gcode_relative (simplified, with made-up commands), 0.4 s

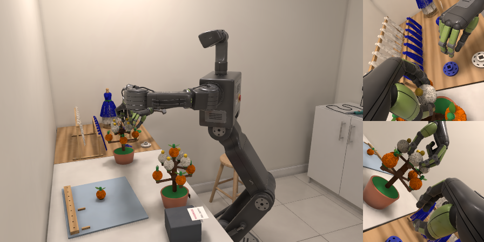R 554 -58 142, 27 56 -78, 18 77 61, 20, tips 15 29 124, 24 64 126, 7 65 125, -10 40 66, -22 39 60. L 525 81 214, -2 -2 -100, -83 56 0, 32, tips 14 -21 124, 24 -67 125, 6 -69 126, -10 -43 56, -22 -42 51. Base. Camera -262 1544 721, 29 -91 -29, -95 -30 -1

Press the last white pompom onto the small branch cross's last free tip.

T1 G91 G1 X0.0 Y0.0 Z0.0 A0.0 B0.0 C0.0 S20.0
T2 G91 G1 X-0.5 Y0.6 Z0.6 A0.0 B0.0 C0.2 S31.6
T2 M100 (thumb) -1.5 21.8 4.9
T2 M100 (index) 1.4 -10.0 2.8
T2 M100 (middle) 0.3 -10.9 3.4
